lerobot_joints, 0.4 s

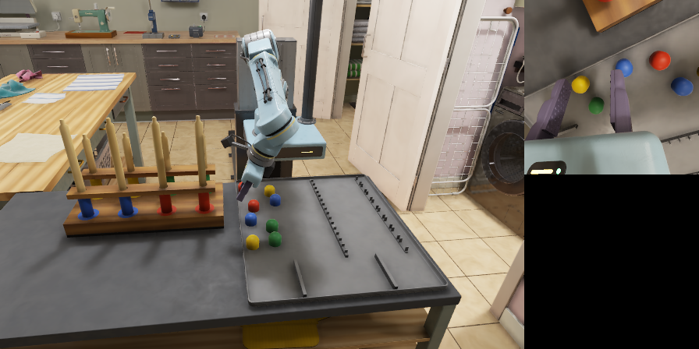R joints 18 51 20 69 -67 87 -89, 667 -163 997, -12 -40 -91, -97 24 2, 47. Torso joints 549. Base. Camera 1456 -220 1478, -86 11 -49, 12 99 1
{"j1.pos": 17.7, "j2.pos": 51.0, "j3.pos": 19.8, "j4.pos": 69.3, "j5.pos": -67.1, "j6.pos": 87.1, "j7.pos": -89.1, "grip.pos": 65, "t1.pos": 548.8, "forward.pos": 0.0, "left.pos": 0.0, "turn_left.pos": 0.0}

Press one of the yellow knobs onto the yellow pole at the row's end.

{"j1.pos": 9.4, "j2.pos": 62.9, "j3.pos": 14.6, "j4.pos": 55.0, "j5.pos": -73.7, "j6.pos": 87.3, "j7.pos": -91.7, "grip.pos": 65, "t1.pos": 548.8, "forward.pos": 0.0, "left.pos": 0.0, "turn_left.pos": 0.0}
